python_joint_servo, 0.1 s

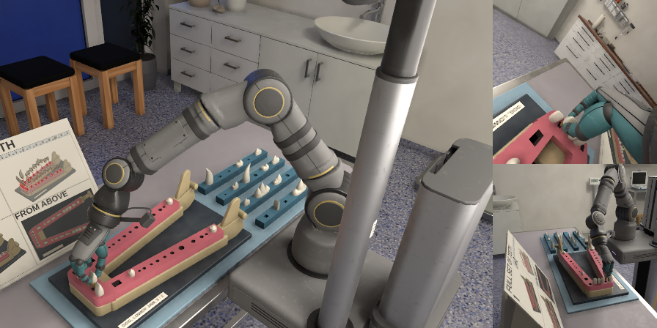R joints -27 30 20 100 35 31 -76, 354 392 919, 0 0 -100, -1 100 0, 4, tips 13 27 104, 13 48 105, 6 38 54. Torso joints 536. Base. Camera -247 708 1608, 51 -67 -54, -77 -64 7
arm.servo_j([-0.468, 0.517, 0.343, 1.740, 0.610, 0.545, -1.319])
arm.gripper.move(0.004)
arm.move_thumb(0.013, 0.027, 0.104)
arm.move_index(0.013, 0.048, 0.105)
arm.move_middle(0.006, 0.038, 0.054)
torso.move(0.536)
base.move(0.000, 0.000, 0.000)

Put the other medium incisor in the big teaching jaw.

arm.servo_j([-0.471, 0.534, 0.339, 1.743, 0.625, 0.528, -1.342])
arm.gripper.move(0.000)
arm.move_thumb(0.013, 0.033, 0.102)
arm.move_index(0.014, 0.042, 0.103)
